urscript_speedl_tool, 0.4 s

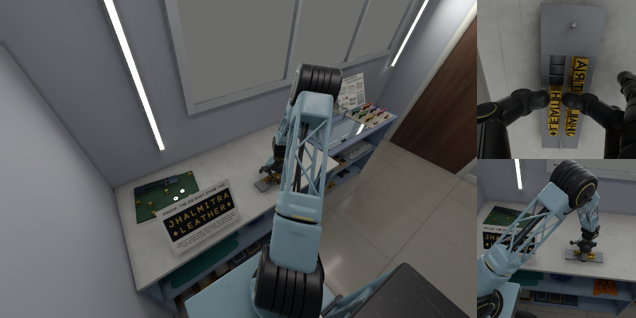R 221 893 762, 0 100 1, -55 -1 83, 15, tips 0 -21 159, 30 96 176, 0 17 160, -30 97 176. Base. Camera 1731, 0 69 72, 100 0 0

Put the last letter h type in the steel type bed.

speedl(in_tool([0.020, 0.012, -0.038, 0.00, 0.00, -0.01]), a=5)
rq_move(225)
set_thumb([0.000, 0.000, 0.000])
set_index([0.000, 0.024, -0.013])
set_middle([0.000, 0.000, 0.000])
set_ring([0.000, 0.023, -0.014])
set_base([0.000, 0.000, 0.000])
